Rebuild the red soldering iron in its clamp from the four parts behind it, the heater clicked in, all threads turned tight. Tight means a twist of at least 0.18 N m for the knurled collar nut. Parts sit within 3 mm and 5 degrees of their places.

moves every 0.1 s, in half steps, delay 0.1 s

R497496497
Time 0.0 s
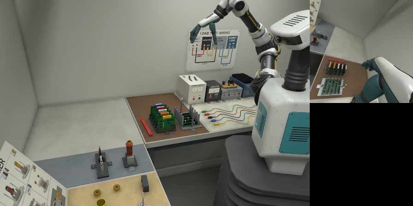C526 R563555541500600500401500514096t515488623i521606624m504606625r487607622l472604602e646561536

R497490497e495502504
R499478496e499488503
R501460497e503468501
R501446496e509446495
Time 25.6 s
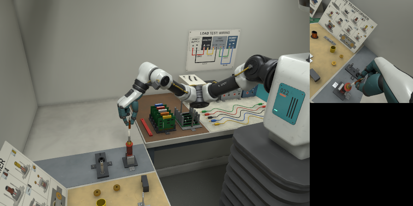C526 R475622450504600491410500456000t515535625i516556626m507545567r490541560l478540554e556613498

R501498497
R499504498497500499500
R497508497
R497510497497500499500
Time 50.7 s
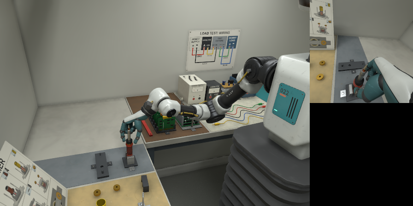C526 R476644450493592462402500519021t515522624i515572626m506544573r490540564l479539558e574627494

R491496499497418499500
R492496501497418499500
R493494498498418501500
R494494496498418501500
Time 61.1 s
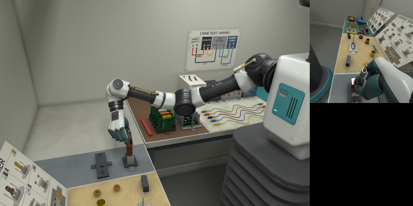C526 R475644449539592494484500401012t515528624i515566625m506543574r490540566l478539559e535609473

R503496501501526502500m500500497r500500497
R504494505501552502500i502486496m500500497r500500497l501501498
R504494507500578500500m500500497r500500497l501501498
R507496508500594500500m500500497r500500497l500500498
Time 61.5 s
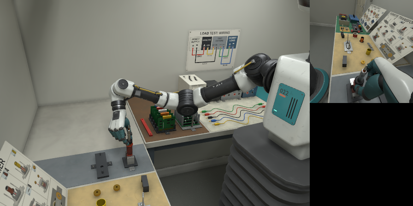C526 R474644449536592487466500406010t515528624i515565625m506543570r490540562l479540556e541612480

R508496506500596500500t501512497m500500497r500500497l500500498
R509496503500590500500
R509496501500586500500m500500497r500501497l500501498
R508496499500584500500
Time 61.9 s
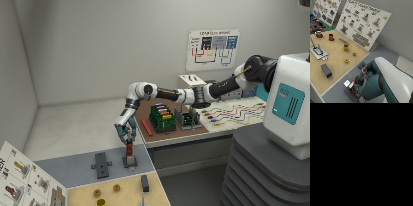C526 R475644450519592466412501453010t515529624i515565625m506544567r491540559l479540553e564615503

R508496499501584502500
R509496497499586503500m500501498r499501499l500501499
R509494497499588503500
R508496497500590500500
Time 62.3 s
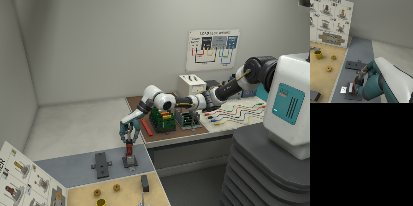C526 R475644450498592461400500505010t515529624i515565625m506544564r490541557l479541552e572622499

R507496496502590499500m500501499r500502499
R506496494502590499500
R506496494502594499500
R506496494502600499500
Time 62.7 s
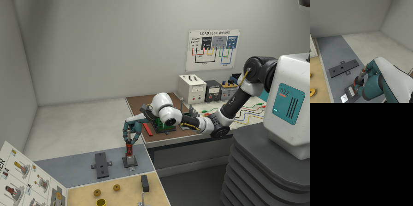C526 R475644450475592470424500565011t515528624i515565625m506545563r490543556l478542551e575639468

R506496492502604499500
R503496491502608499500
R503496491502594499500
R502494493502570499500
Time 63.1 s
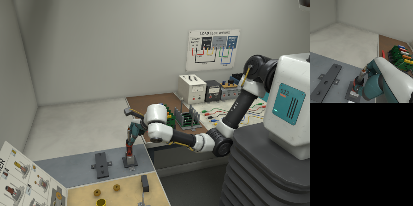C526 R476645449461592495489501599011t515528624i515565625m506545562r490543556l478542551e567638439

R501494497500530500500t501506499i501493499
R503496501500486500500t500499500i501500500
R503496503500442500500t500497500i500502500
R502496506500410500500t500495500i500504500
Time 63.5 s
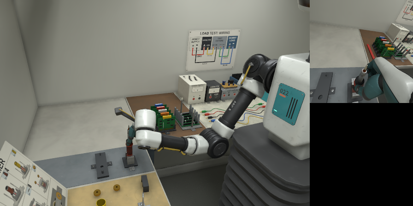C526 R476644449461592505514500599012t515528624i515566626m506545562r490543556l478542551e562634434

R501498508500396500500t500495500i500504500
R499496509500396500500t500497500
R497496505500398500500t500498500i500502500m500499505r500498504l501498502
R497496503501404502500m500498507r500499503l501497503
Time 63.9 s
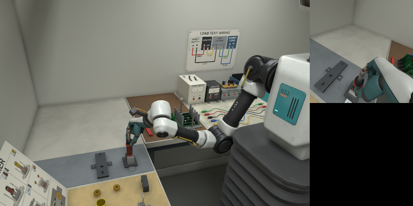C526 R476644450467592479447500585020t515523624i515570626m506545562r490543556l478542551e573640453

R496496501500408500500i500501500m500499508r500498507l500498505
R497496499500412500500m500500506r500500504
R497496499497414499500m500500505r500499503l500500503
R496498499497416499500m500500502r500500502
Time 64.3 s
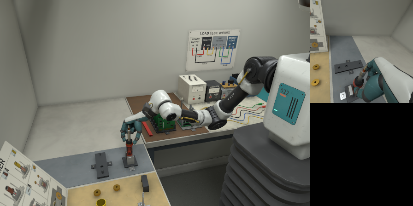C526 R475644450487592464405499532020t515522624i515572626m506544571r490541562l478539556e575631487

R494498500499416498500m500500502r500500502l501500502
R492496501500418500500r500500502
R491494499498420501500r500500502l500500502
R491494499497416499500
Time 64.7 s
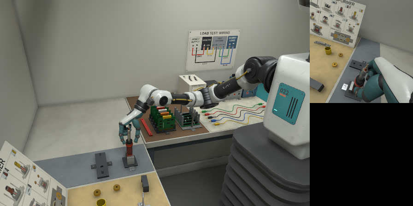C526 R476645450511592464404501472020t515522624i515572626m506543574r490541564l479539558e567616503

R493496498499414498500l500500501
R494496494500408500500
R497496491501404502500t501503501i500496500
R499494490498414501500t501504501i500494500
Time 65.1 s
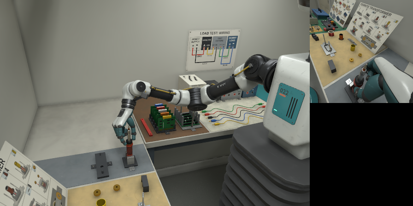C526 R475645450531592477439501421020t515522624i515572626m506544574r490541566l479539559e551614491

R502494493500436500500t500505500
R504496499500478500500t500506500i500494500
R505496503503522501500t500506500i500494500
R507498508503562501500t500501500i500494500
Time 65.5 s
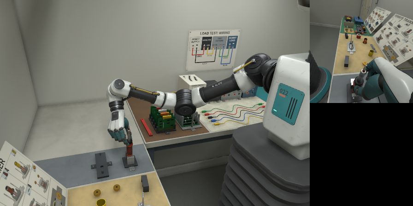C526 R474644449538592490476500403013t515526625i515566626m506544574r490541566l479539559e539611478

R509498508501588502500t500505498i500494498
R508498506500596500500t502510497i502488496m500500497r500500498l500501498
R508498504500592500500t502515495i503484494r500500497l501500497
R507498502500588500500t502513497m500500497l501501497
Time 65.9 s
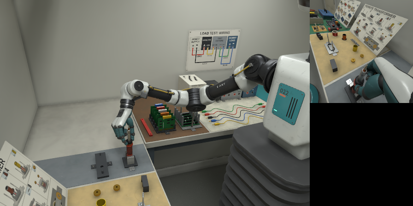C526 R475644450528592474431501428011t515529624i515566626m506544574r490541565l479539559e554615494

R509498501498586501500i502484495m500500497r500500497l501501498
R510496499498584501500m500500497r500500497l501500498
R509496497501584502500m500500497l500500498
R509496497501588502500m500500497r500500497l500500498
